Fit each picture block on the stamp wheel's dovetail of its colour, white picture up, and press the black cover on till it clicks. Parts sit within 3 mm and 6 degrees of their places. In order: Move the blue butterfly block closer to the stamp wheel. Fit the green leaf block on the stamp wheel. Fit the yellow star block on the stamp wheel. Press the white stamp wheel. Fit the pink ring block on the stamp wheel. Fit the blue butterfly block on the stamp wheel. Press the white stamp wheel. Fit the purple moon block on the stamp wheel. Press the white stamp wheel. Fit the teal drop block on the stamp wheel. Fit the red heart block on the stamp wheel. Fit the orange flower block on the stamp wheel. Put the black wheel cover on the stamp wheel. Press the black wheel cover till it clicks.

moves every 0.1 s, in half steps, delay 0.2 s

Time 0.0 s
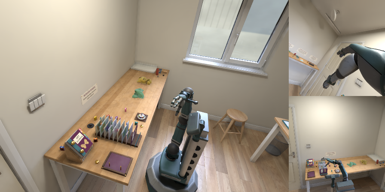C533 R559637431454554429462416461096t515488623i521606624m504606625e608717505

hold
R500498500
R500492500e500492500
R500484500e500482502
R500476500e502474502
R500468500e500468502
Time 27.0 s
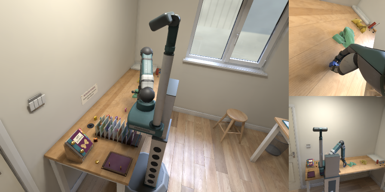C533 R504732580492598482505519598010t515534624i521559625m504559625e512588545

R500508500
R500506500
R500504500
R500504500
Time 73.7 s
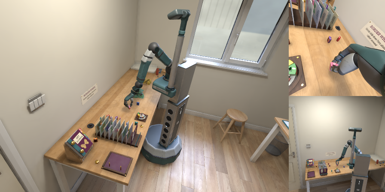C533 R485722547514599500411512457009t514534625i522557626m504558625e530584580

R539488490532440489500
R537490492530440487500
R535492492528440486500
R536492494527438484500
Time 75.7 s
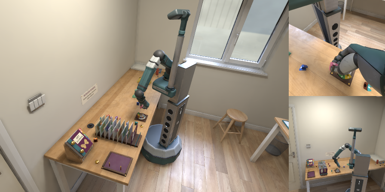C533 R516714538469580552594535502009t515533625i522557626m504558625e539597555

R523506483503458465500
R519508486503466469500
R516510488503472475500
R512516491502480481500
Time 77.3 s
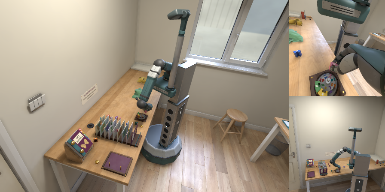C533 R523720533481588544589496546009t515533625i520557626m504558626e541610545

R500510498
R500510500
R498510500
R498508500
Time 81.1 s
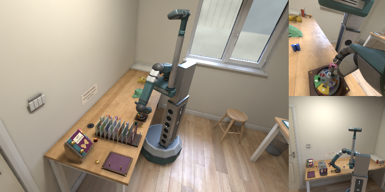C533 R523729533482588544589496546021t515528624i521564625m504565626e539618543

R498462509502508508500
R493464516507520515500t500494500i500507500m500507499
R489472523511532524500
R486482530515540532500m500505500
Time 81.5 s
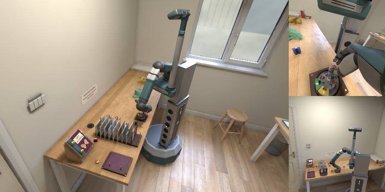C533 R522722534480587545591499542021t515528624i521565625m504565626e539612545

R487490536518546535500
R488492537518550535500
R490496537520552537500
R493496534520552537500
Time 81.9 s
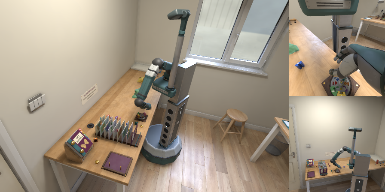C533 R519718541478576561597518513033t515523624i521571625m504571625e536607550

R495498532520552535500
R497500531521552532500
R497500531521554532500
R498500529521554532500
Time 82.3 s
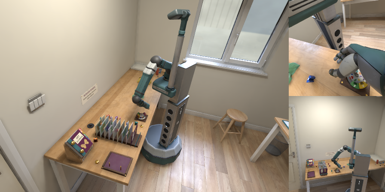C533 R518717550490558581585547477034t515523624i521571625m504571625e532605554

R500500527521554532500
R501500524521554532500
R501500524521554530500
R501502522521554530500
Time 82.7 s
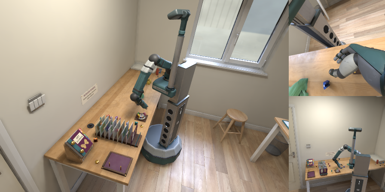C533 R519717556510546588561568458034t515523624i521571625m504571625e529603559

R500502520520556528500
R500502518522556528500
R500502518522556526500
R499500515522556526500
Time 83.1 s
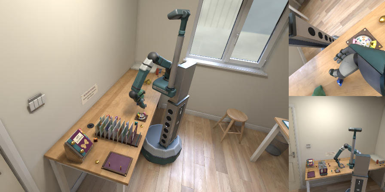C533 R520717561541536584520586453034t515523624i521571625m504571625e527601564

R499500515522556526500
R497502513522558526500
R497502513522558524500
R495500513522558524500
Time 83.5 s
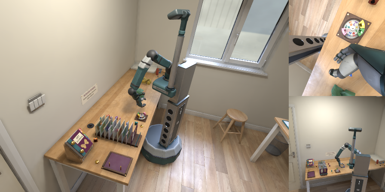C533 R520717563567534566485593468034t515523624i521571625m504571625e525598569

R495500513521558522500
R492500512521558522500
R490500510521558522500
R490500512523558520500
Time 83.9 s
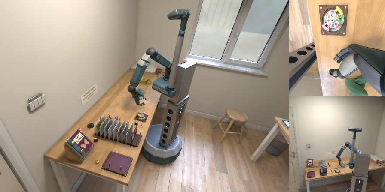C533 R520717565583537542462592492034t515523624i521571625m504571625e524594575

R488502513523558520500
R487502515521560520500
R485500516520560518500
R485500517522560518500
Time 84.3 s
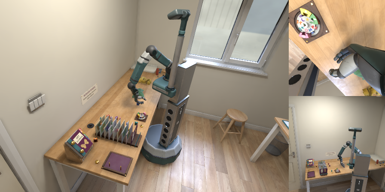C533 R517718567588548505453583530034t515523624i521571625m504571625e523591580

R485502517520560516500
R483502518520560516500
R484502520520560516500
R484502522519560514500
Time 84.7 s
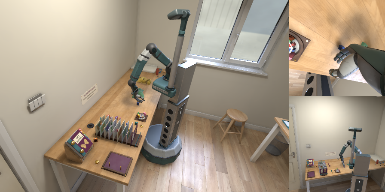C533 R512719570576560476465570562034t515523624i521571625m504571625e524588586

R484502522519560514500
R485504524519560514500
R485504524517556513500
R487504523514548509500
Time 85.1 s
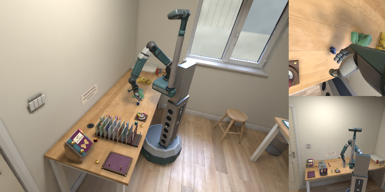C533 R508720574556571457487558580034t515523624i521571625m504571625e524585590

R490504519512540508500
R493504516511534506500
R496506511509526504500
R498506509505520505500
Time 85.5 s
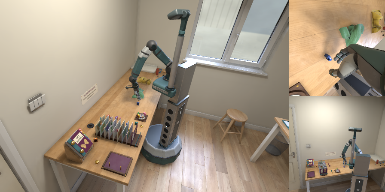C533 R504721580532580449515549586034t515523624i521571625m504571625e524584593

R499504504503510503500
hold
hold
hold
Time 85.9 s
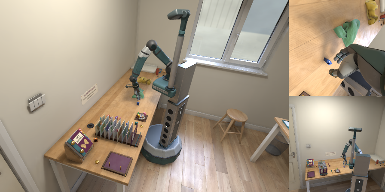C533 R504722581526582448522547585034t515523624i521571625m504571625e524585594

R500514498
R498530498500498498500
R498536500
R500536500
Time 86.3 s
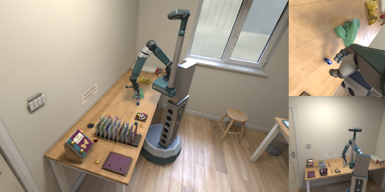C533 R503725581527582449522547586034t515523624i521571625m504571625e521587593

R502534500
R502528500
R500516500
hold
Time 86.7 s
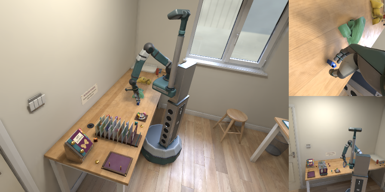C533 R504732581527581449522547586034t515523624i521571625m504571625e517592592

hold
Rt500504501i500495500m500495500
hold
Rt500504500i500495500m500495500
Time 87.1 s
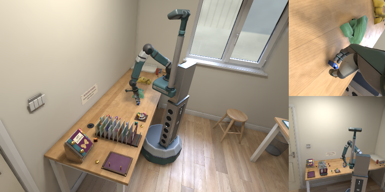C533 R503733581527581449521547586032t515523624i521570625m504570626e517593592

Rt500505500i500495500m500494500
Rt500505500i500495500m500495500
Ri500495500m500494500
Rt500505500i500495500m500494500
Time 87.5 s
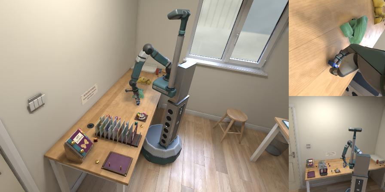C533 R503733581527581449521547586019t516529625i521564625m504563626e517593592

Rt500505500i500495500m500494500
Rt500505500i500495500m500494500
Rt500503499i499498499m500499499
Rt500507497i499496498m500499498
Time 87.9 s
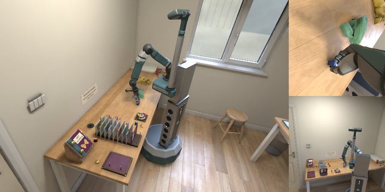C533 R503733581527581449521547586012t516532625i522559626m504557626e517593592

Rt500511496i499494498m500498498
Rt501511496m500496498
Rt501510497i500493497
hold
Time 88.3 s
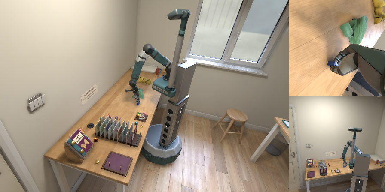C533 R503733581527581449521547586010t515534624i521559626m504558625e517593592

hold
R500486500
R499472496
R500464482504502499500
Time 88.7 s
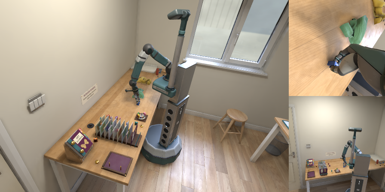C533 R503732581527581449521547586009t515534624i521559625m504558625e517592592

R502462463507502496500
R505466438513502493500
R511470418519504492500
R518474404523504493500
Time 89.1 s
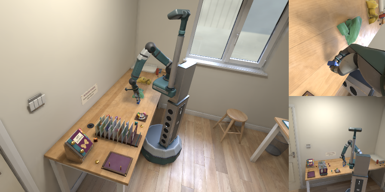C533 R504724570529584455524539589009t515534624i521559625m504558625e523588587

R525478400525502494500
R530482410524500497500
R528486422522500497500
R526490439518502500500
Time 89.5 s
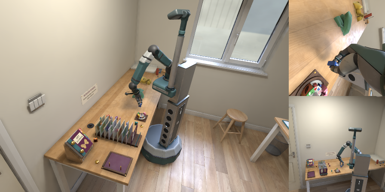C533 R510720551531590469527523594009t515534624i521559625m504558625e529591571

R522496450515500501500
R519502465511500502500
R513506477508500500500
R504504491
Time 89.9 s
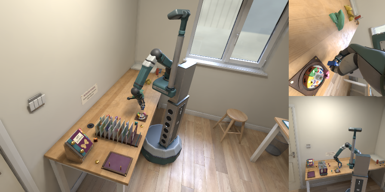C533 R516719539530594481527511596009t515534624i521559625m504558625e534595561

R500500498500500500500
hold
hold
hold
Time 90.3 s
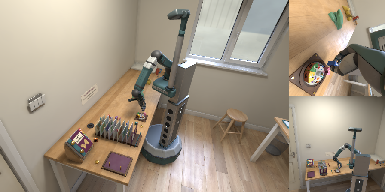C533 R517719538530594482527510596009t515534624i521559625m504558625e534596560

R498504500498498500500
R498508500496498499500
R498508502496496499500
R498508500
R498508500498498500500
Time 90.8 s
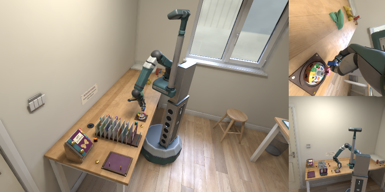C533 R516720538530593481525511596009t515534624i521559625m504558625e534597560

R500510500
R500510500
R500510498
R500508498
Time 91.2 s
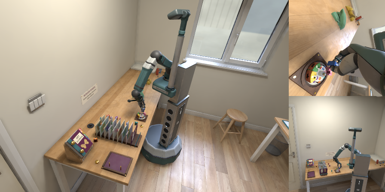C533 R516722539531593480524512596009t515534624i521559625m504558625e533598559

R500508498
R500510498
R500510498t501509498i499493498m501495498
R500508500
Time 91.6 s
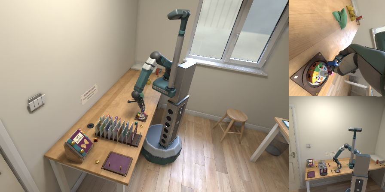C533 R516725538531593480524512596009t515534624i521559625m504558625e532600559

R500506500
R500506500
R500506500
R500506500
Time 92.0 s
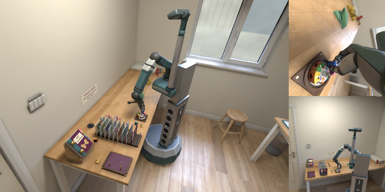C533 R516726538531593480524513596010t515534624i521559625m504557625e532601558

R500506500
R500506498
R500506498
R502506500
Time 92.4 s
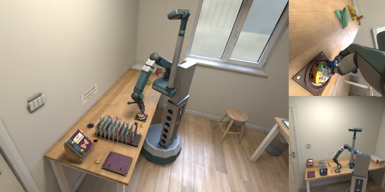C533 R516728538531593480524513596010t515533624i521559625m504557625e531602558

R502508500
R500508500
R500508500
hold
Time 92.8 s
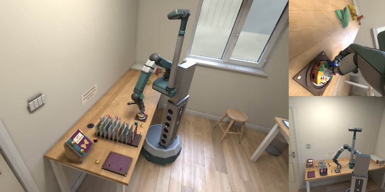C533 R516729537531593480524512596010t515533624i521559625m504557625e531603557

hold
hold
hold
Rt501507498i500495499m500497499
R500500502t500503499i500498499m500499499
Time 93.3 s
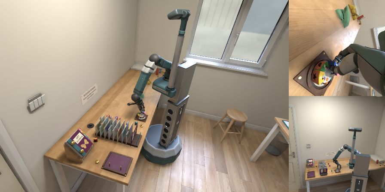C533 R516730537531593480524512596010t515533624i521559625m504557625e531604557

Rt500499500i500501500m500501500
Rt500497500i500503500m500503500
Rt500496500i500504500m500504500
hold
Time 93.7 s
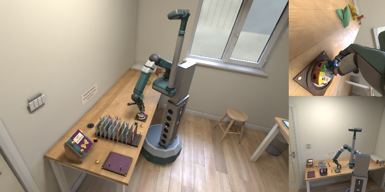C533 R516730538531593480524513596014t515531624i521561625m504560625e531603557

Rt500497500m500502500
hold
Rt500497500
R500500500
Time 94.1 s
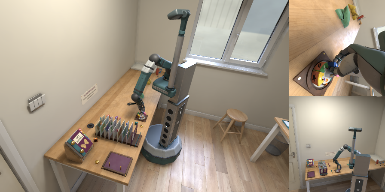C533 R516730538531593480524513596018t515530624i521563625m504562625e531603557

R500500502
Rt500497501
Rt500497501
hold
hold
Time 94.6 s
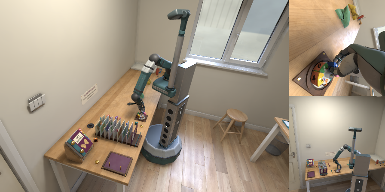C533 R516730538531593480524513596019t515529624i521563625m504562625e531603557

R500484500
R500468500498498500500
R499460494493490497500
R496460489488480492500t500496500i500506500m500508500
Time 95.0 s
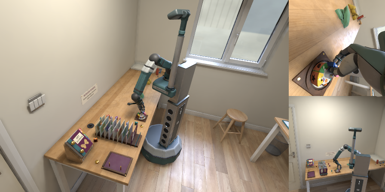C533 R516728538531593480524513596021t515527625i521563625m504562625e532601558

R492468481479468488500t500493500i500509500m500511500
R489476476472456486500i500508500
R487484476470450484500i500505500m500505500
R487488476468446484500
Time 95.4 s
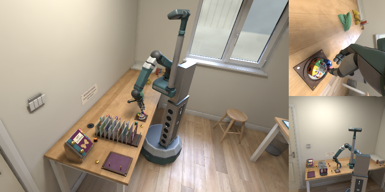C533 R515719534543587475502526596035t515521625i521571625m504572625e534596560

R487490476468444486500
R485490479468442486500
R486492481471442488500
R484494483471442490500
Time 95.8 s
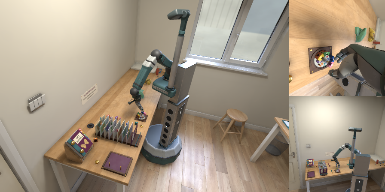C533 R513717529560577478472546584038t515520625i521573625m504573625e533596561

R484494485471440490500
R483494487474440491500
R483496489474440493500
R482496492474438493500
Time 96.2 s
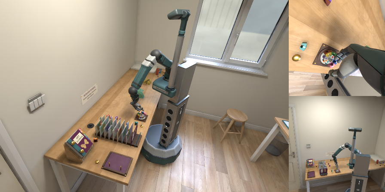C533 R510715526573568492445565553038t515520625i521573625m504573625e532596562

R480496492476438495500
R478496493479438496500
R476496495479438496500
R475496497479436498500
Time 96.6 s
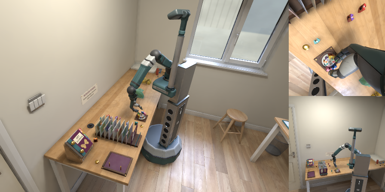C533 R506714525574565515433574512038t515520625i521573625m504573625e531597562

R473498498480436500500
R471498496482436500500
R469498497484436501500
R467498497484436503500
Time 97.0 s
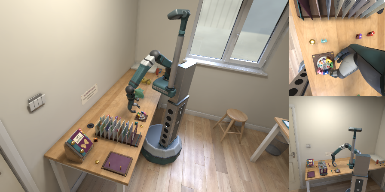C533 R500714524562568539439573469038t515520625i521573625m504573625e530598562

R464498495485436505500
R462498496487436505500
R460500494489436506500
R458500495489434506500
